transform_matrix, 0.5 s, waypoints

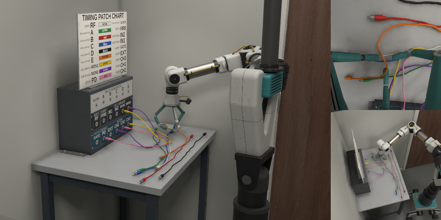R 567 -418 13, 0 0 -100, 20 98 0, 36, tips 0 -24 167, 21 12 167, -21 12 168. Base. Camera -414 1269 656, 50 -83 -26, -85 -52 2
matrix: -0.980 0.201 0.001 0.567 0.201 0.980 0.001 -0.418 -0.001 0.001 -1.000 0.013; gripper: 0.036; thumb: 0.000 -0.024 0.167; index: 0.021 0.012 0.167; middle: -0.021 0.012 0.168
base: 0.000 0.000 0.000

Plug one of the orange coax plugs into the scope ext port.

matrix: -0.989 0.145 -0.003 0.570 0.145 0.989 0.002 -0.416 0.003 0.002 -1.000 0.023; thumb: 0.000 -0.024 0.168; middle: -0.022 0.012 0.168
